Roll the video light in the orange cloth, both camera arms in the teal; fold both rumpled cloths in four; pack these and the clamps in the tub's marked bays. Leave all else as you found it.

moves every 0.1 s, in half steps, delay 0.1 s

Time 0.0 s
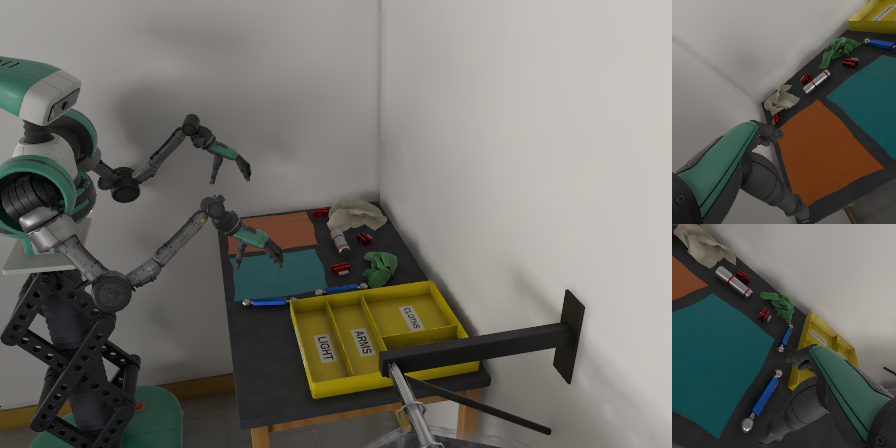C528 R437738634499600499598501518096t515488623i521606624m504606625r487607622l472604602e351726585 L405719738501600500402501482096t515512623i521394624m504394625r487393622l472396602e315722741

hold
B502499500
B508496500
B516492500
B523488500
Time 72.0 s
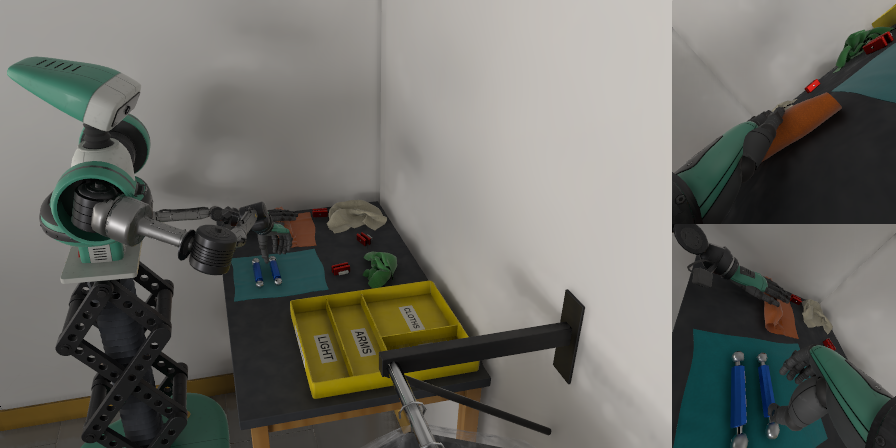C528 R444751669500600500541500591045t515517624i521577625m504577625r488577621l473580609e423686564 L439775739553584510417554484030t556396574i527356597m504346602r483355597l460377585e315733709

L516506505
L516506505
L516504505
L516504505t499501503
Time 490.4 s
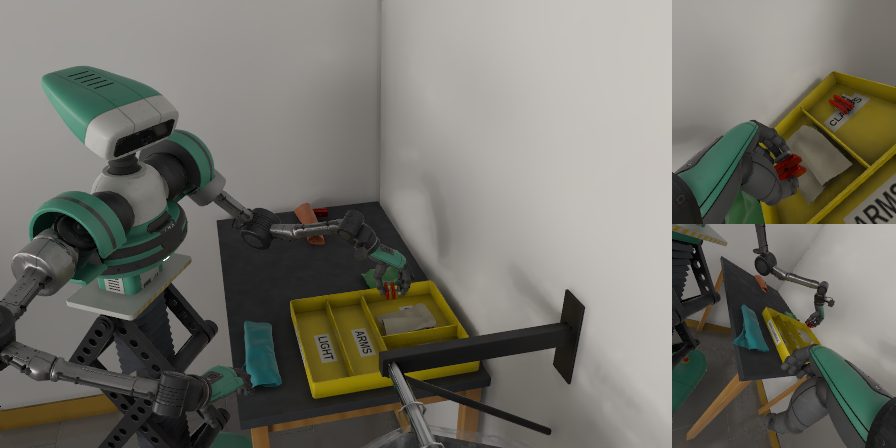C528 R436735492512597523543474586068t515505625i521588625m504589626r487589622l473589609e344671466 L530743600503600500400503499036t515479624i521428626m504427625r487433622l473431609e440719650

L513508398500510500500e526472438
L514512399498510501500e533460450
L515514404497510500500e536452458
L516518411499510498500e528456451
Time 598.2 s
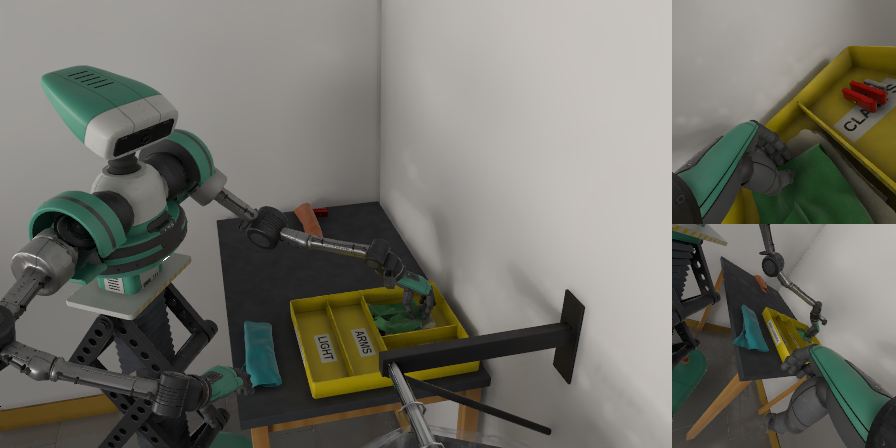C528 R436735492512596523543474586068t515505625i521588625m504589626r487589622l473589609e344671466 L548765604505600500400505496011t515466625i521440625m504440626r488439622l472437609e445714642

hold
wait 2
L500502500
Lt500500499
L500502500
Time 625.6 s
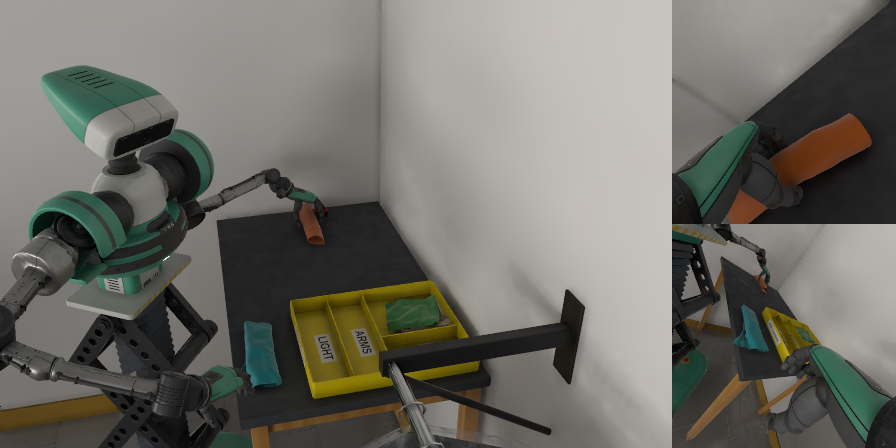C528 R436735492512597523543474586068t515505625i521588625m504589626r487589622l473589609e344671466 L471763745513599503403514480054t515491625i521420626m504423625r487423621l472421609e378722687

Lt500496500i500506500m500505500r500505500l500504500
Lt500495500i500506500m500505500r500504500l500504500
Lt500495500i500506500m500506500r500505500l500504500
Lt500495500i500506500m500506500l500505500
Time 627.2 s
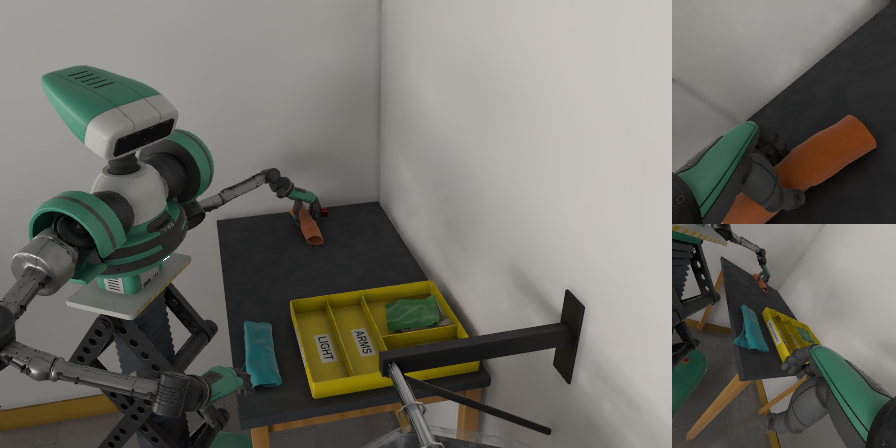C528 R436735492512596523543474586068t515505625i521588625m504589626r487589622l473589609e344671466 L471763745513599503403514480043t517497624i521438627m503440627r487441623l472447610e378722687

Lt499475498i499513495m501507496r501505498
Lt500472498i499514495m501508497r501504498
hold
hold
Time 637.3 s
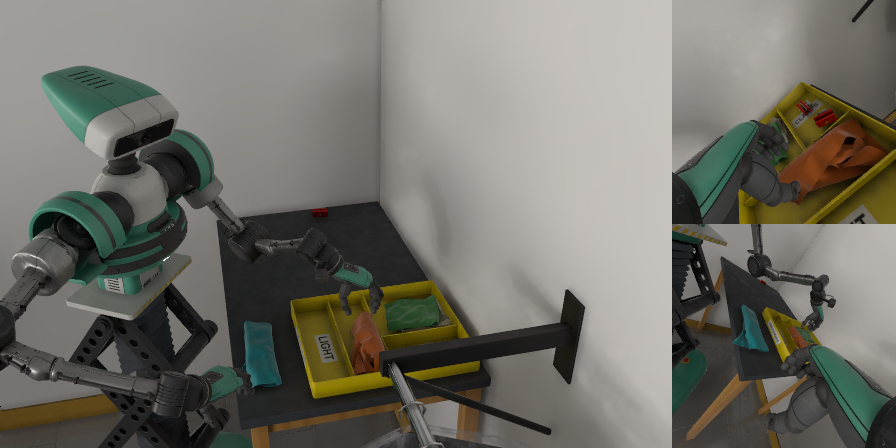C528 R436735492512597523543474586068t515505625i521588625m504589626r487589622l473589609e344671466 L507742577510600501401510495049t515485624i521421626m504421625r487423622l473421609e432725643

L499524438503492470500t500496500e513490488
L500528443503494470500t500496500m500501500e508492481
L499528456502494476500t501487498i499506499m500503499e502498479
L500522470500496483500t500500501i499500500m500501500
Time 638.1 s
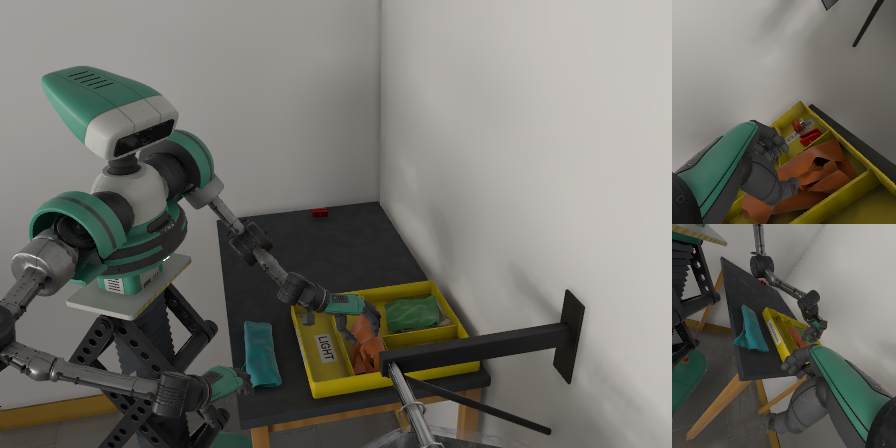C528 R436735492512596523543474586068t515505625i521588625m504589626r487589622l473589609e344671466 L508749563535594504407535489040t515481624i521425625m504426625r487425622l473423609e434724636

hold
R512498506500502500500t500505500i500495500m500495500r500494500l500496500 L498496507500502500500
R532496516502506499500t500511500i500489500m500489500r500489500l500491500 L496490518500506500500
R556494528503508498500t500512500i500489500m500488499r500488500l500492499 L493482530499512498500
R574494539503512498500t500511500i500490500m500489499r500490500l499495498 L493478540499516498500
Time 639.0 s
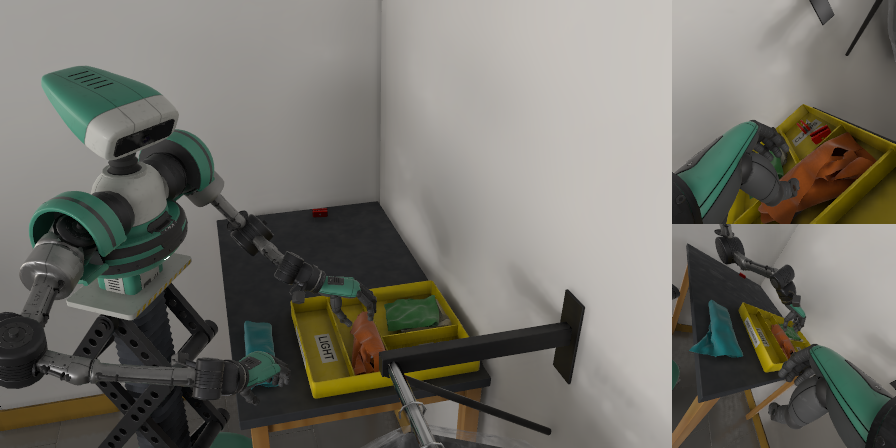C528 R457734503516595526552469580039t515519625i521573626m504573626r487574622l472576609e356679466 L505743574537593499407537504040t515481624i521425625m504426625r487425622l473423609e433725651

R578500557505516496500t500501500i500499500m500499500 L488488544499518498500
R576502561504516495500t500505500i500497500m500498500e557516512 L488490544499516498500
R574506565504518495500t500499500i500502500m500501500 L489490546500514497500
R573508568504518495500m500501500 L486492545500514497500e489474568
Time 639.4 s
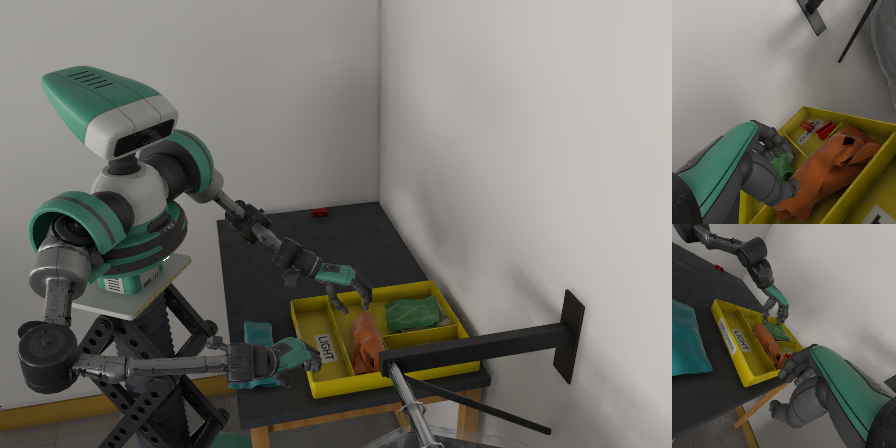C528 R473734515521594527559466573033t515523624i521570625m504571625r487573622l473575609e368684469 L503741582538592494409538514040t515481624i521425625m504426625r487425622l473423609e430723665

R570514570504518495500i500502500 L486492545499514498500
R568516571504518495500 L488492544499514498500
R566518571504518495500 L490496540499514498500
R566520571505516494500 L490496537500514497500
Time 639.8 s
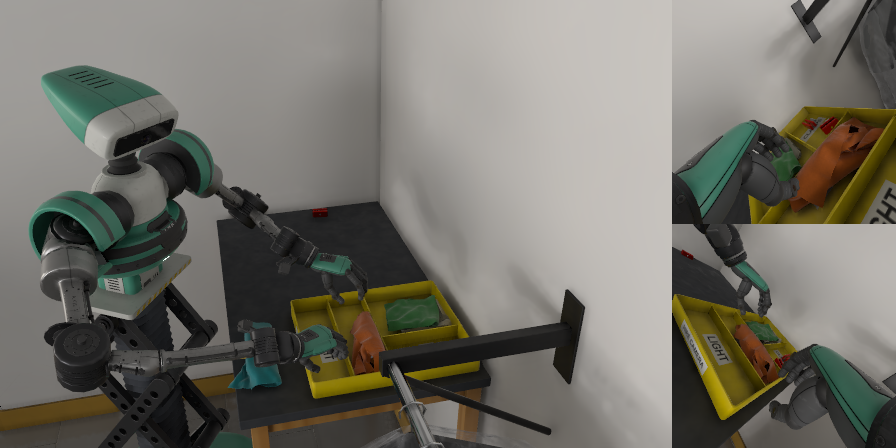C528 R487737529527593526567462564036t515521624i521572625m504573625r487573622l473575609e380687473 L500739591538592489411540523040t515481624i521425625m504426625r487425622l473423609e427717679

R565524566504516495500e564504535 L492498536500514497500
R565532564504518495500 L494498532499512498500
R562534559501518494500 L496500528499512498500
R555542554501516494500 L495500524499510498500
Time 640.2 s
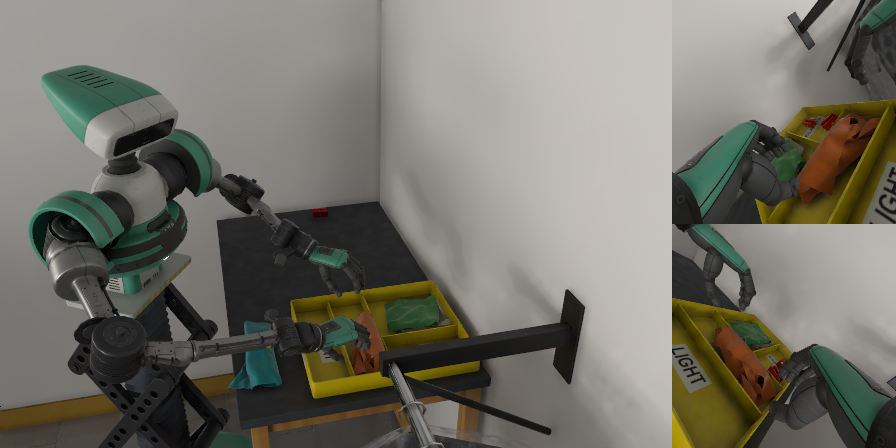C528 R501742542533591526573458554036t515521624i521572625m504573625r487573622l473575609e393689480 L499739598539591485414541531040t515481624i521425625m504426625r487425622l473423609e424710690

R546538545502512496500 L494500519500508500500
R535534534500510497500 L495498514500506500500
R523524520500508497500 L499498508
R512512509
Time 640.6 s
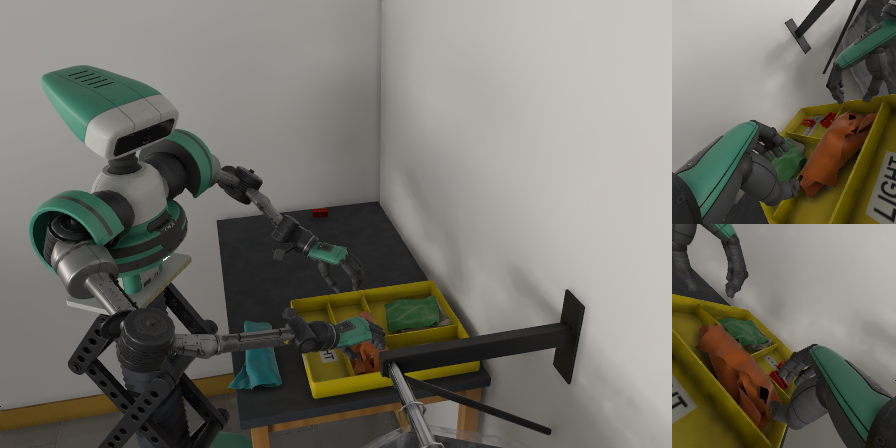C528 R510749551537590523576457548036t515521624i521572625m504573625r487573622l473575609e403691489 L498739601538591483416542536040t515481624i521425625m504426625r487425622l473423609e423705696

hold
hold
hold
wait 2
R501506502
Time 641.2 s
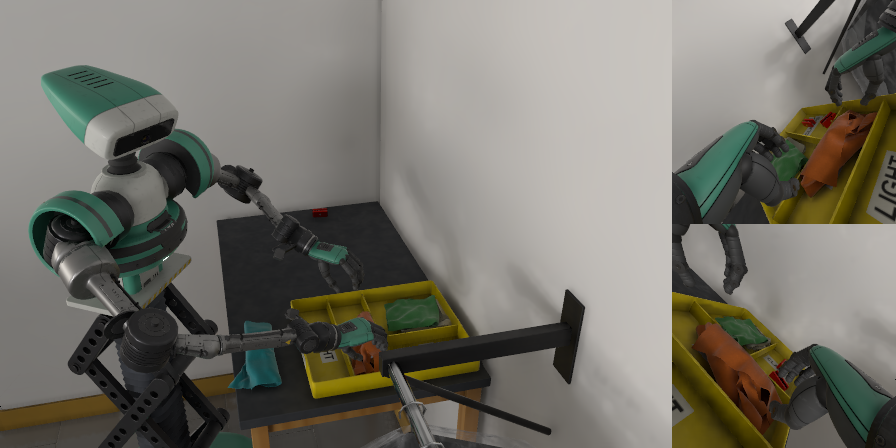C528 R511750551538590523576456547036t515521624i521572625m504573625r487573622l473575609e404693491 L498739601538591483416542536040t515481624i521425625m504426625r487425622l473423609e423705696

R501512504
R503518508
R506522511498500501500
R510524513
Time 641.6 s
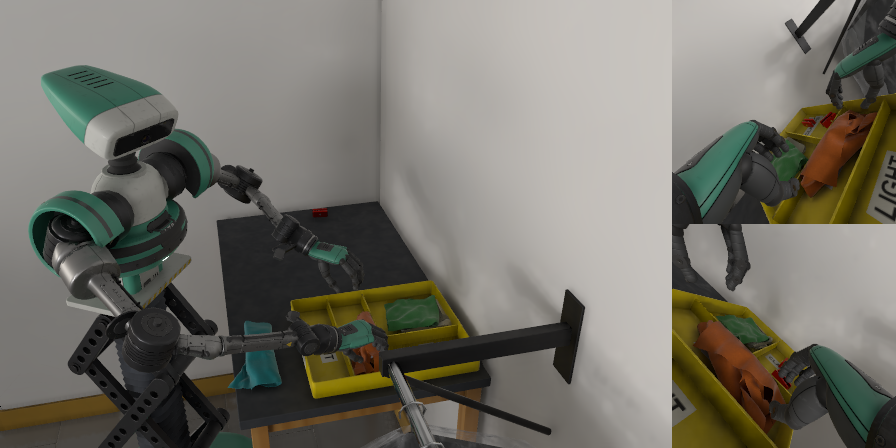C528 R512753552538590523576456547036t515521624i521572625m504573625r487573622l473575609e405693492 L498739601538591483416542536040t515481624i521425625m504426625r487425622l473423609e423705696

R510524513
R512518513
R514512512e510516523
R514506512e507516520
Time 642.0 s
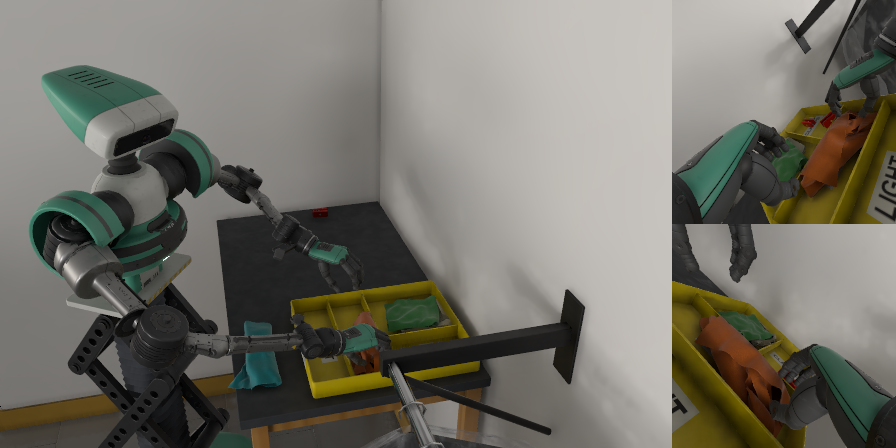C528 R514757555537590522577457547036t515521624i521572625m504573625r487573622l473575609e407695496 L498739601538591483416542536040t515481624i521425625m504426625r487425622l473423609e423705696

R512502509e506510515
R508500504e506502508
hold
hold
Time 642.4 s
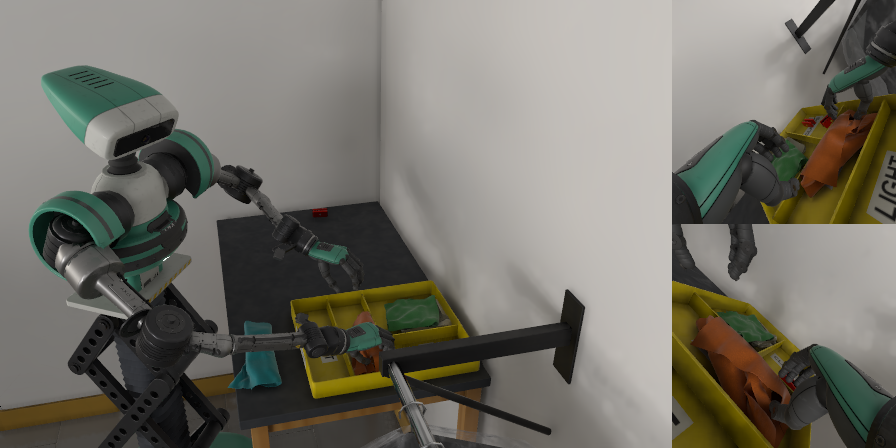C528 R516758556537590523577457547036t515521624i521572625m504573625r487573622l473575609e409697499 L498739601538591483416542536040t515481624i521425625m504426625r487425622l473423609e423705696

hold
R501500502t500502500i500498500m500497500r500497500l500497500
R504500502t500504500i500495500m500495500r500495500l500495500
R505500504m500495500r500495500l500495500
R504500502t500504500i500495500m500495500r500495500l500495500
Ri500495500m500495500r500495500l500495500
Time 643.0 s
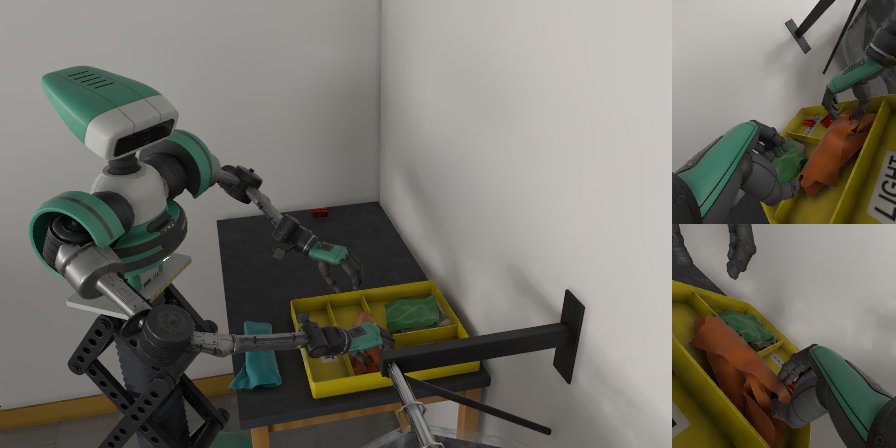C528 R517758557537590522577457547029t515524624i521568625m504568625r487569622l473570609e409697500 L498739601538591483416542536040t515481624i521425625m504426625r487425622l473423609e423705696

R500500500t500503500i500495500m500495500r500495500l500495500
Rt500503500i500495500m500495500r500495500l500495500
Rt500503500i500495500m500495500r500495500l500495500
Rt500504501i500494500m500495500r500495500l500495500
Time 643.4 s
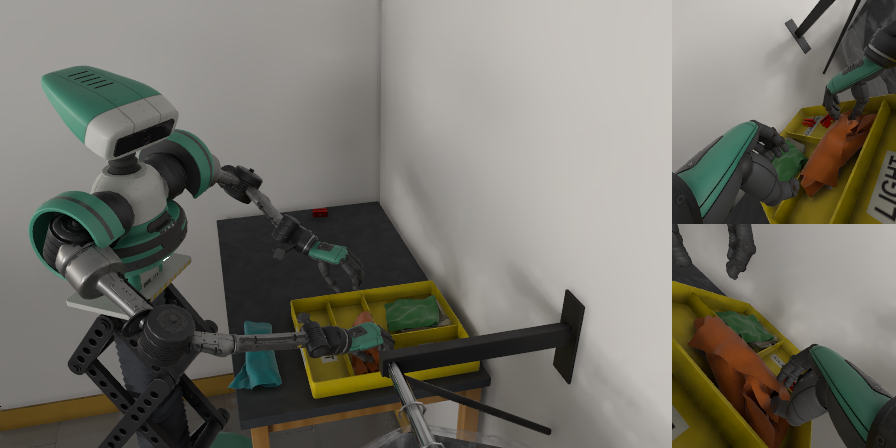C528 R517758557537590523577456547020t515527624i521563626m504562625r487562622l472564609e409697500 L498739601538591483416542536040t515481624i521425625m504426625r487425622l473423609e423705696

Ri500493500m500495500r500495500l500495500
Rt500505500i500492499m500495500r500495500l500495500
Rt500507500i500494499m500494500r500494500l500495500
Rt500507500i500497499m500494500r500494500l500495500
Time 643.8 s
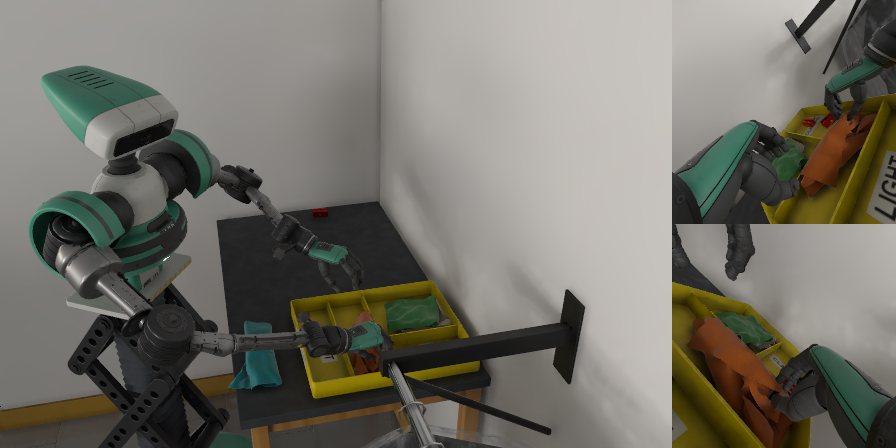C528 R517757557538590523577456547011t515531625i521560627m504556626r487556622l472558609e409697500 L498739601538591483416542536040t515481624i521425625m504426625r487425622l473423609e423705696

Rt500506500m500494500r500494500l500495500 L500500500
Rt500506500m500494500r500495500l500495500
Rt500507500l500496500
Rt500508499m500497499
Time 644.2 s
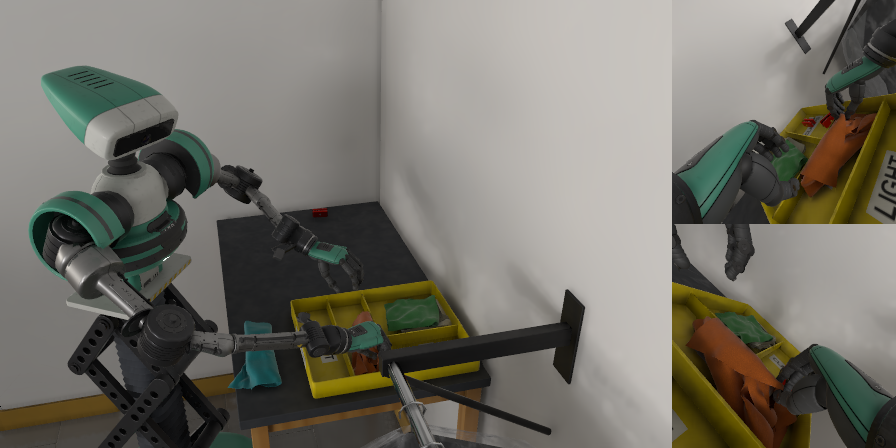C528 R517757557538590523577456547002t515538625i521559626m504549626r487549622l472551609e409697500 L498739601538591483416542536040t515481624i521425625m504426625r487425622l473423609e423705696

Rt500509498
Rt501514495i499491497m500494496
Rt502523491i499486495m501491495
Rt503528486i499482493m501489494
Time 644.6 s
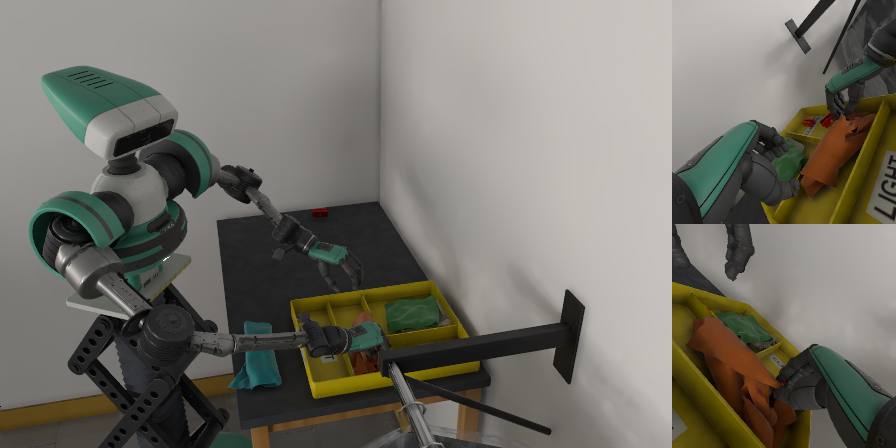C528 R517757557538590523577456547000t515541626i521559626m504550627r487547622l472549609e409697500 L498739601538591483416542536040t515481624i521425625m504426625r487425622l473423609e423705696

Ri499484494
Rt502525488
R498500501t502523489
R498492501
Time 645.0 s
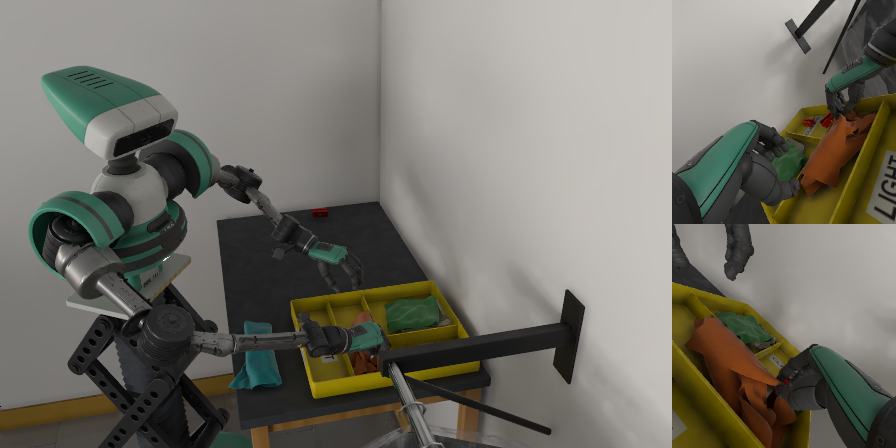C528 R517757557538590523577456547000t516546623i522558626m503545625r487547622l472549609e409697500 L498739601538591483416542536040t515481624i521425625m504426625r487425622l473423609e423705696

R498486501
R500480500t501517492i499487495m502496498
R501478502t500510496i499491497m502498499
R501478502t500509497e504484495
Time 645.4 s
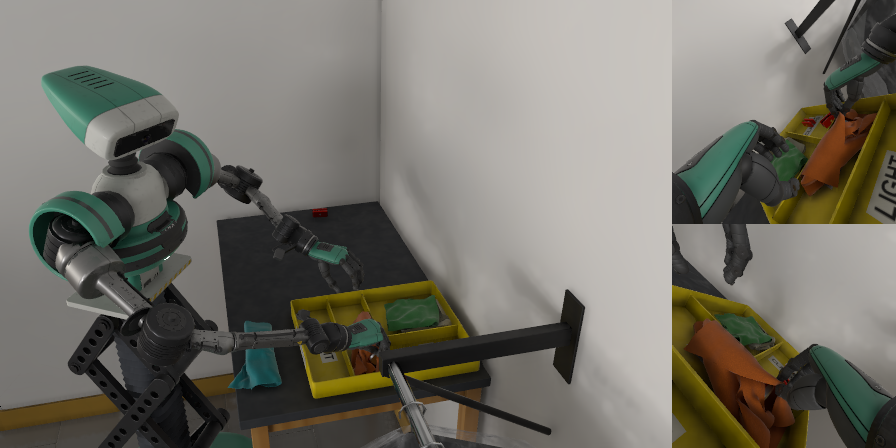C528 R517755557537590522577457547000t516546623i522558626m503545625r487547622l472549609e409695499 L498739601538591483416542536040t515481624i521425625m504426625r487425622l473423609e423705696

R502480503e504484495
R501480502
R501480504t499509496
R501478502
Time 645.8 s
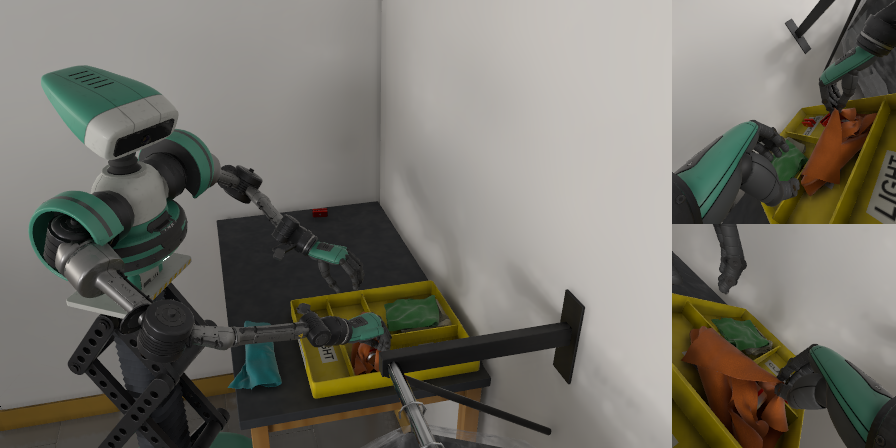C528 R517751557537590522577457547000t517546624i522558626m504546625r487547622l472549609e410693498 L498739602538591483416542536040t515481624i521425625m504426625r487425622l473423609e423705696

R502480503
R501480502
R501480504
R500480503
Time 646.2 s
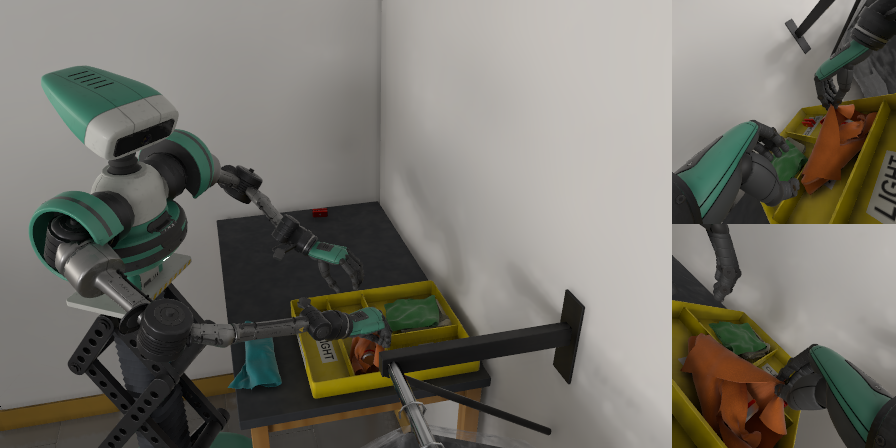C528 R518747558537590522577457547000t517546624i522558626m504546625r487547622l472549609e410692497 L498739601538591483416542536040t515481624i521425625m504426625r487425622l473423609e423705696

R501484502
hold
R500498500t499510496
Rt500513495i498489496m500496498
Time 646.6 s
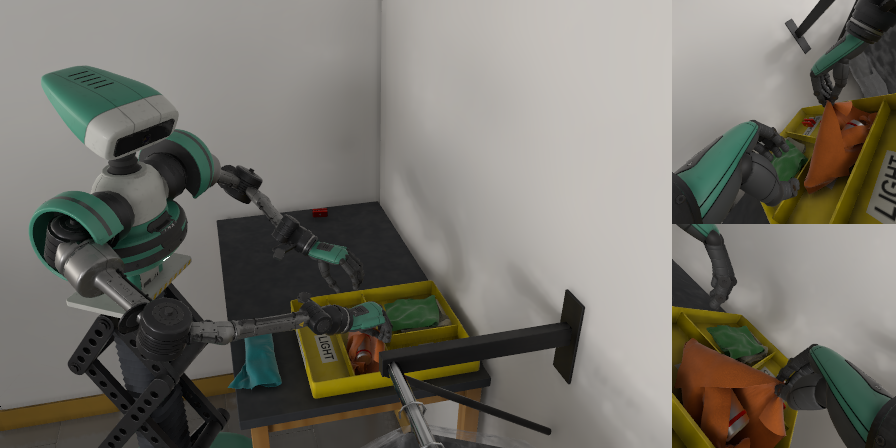C528 R518744558537590522577457547000t517546624i522558626m504546625r487547622l472549609e410691497 L498739601538591483416542536040t515481624i521425625m504426625r487425622l473423609e423705696

Rt500516493i498487495
Rt500518492i499486495m500495497
Rt501520490i499485494
Rt501523489i499483494m501494497
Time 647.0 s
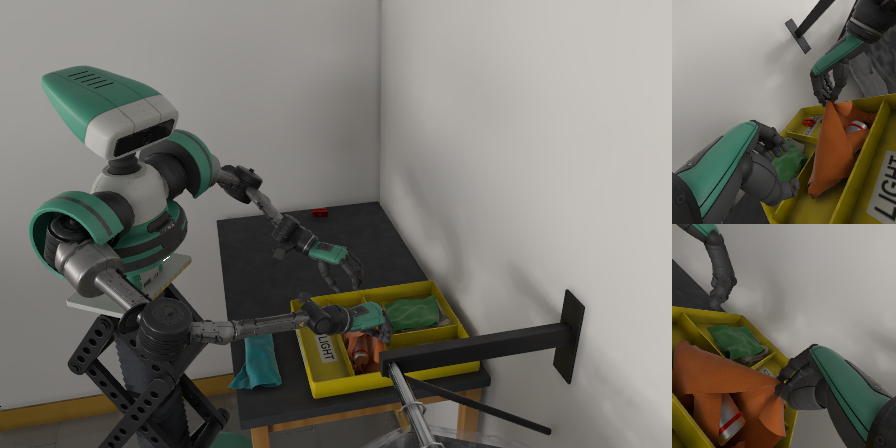C528 R518744558537590522577457547000t517546624i521558626m504545625r487547622l472549609e410691497 L498739601538591483416542536040t515481624i521425625m504426625r487425622l473423609e423705696

hold
Rm501497498
Rt502519490
hold
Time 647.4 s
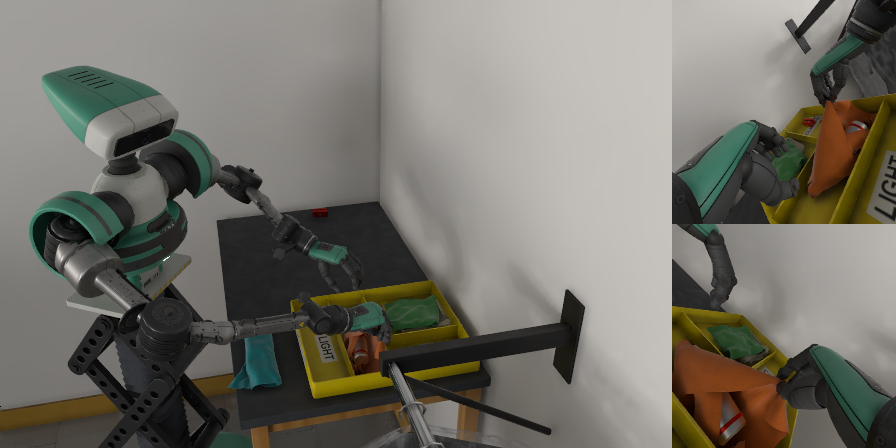C528 R518744558537590522577457547000t516549622i524558627m504543624r487547622l472549609e410691497 L498739601538591483416542536040t515481624i521425625m504426625r487425622l473423609e423705696

Ri496484493
hold
hold
R504494502
R508490501
